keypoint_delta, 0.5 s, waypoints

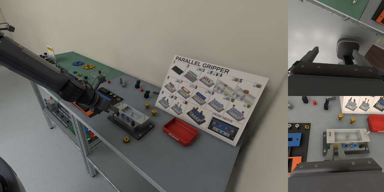R -119 417 539, 53 71 46, 75 -14 -65, 11. L -652 264 672, 0 100 0, 91 0 -41, 110. Base. Camera 494, 2 53 85, 100 -4 0

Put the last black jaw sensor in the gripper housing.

R501504500508499493492503507 L500500500500500499500500499 B500500500
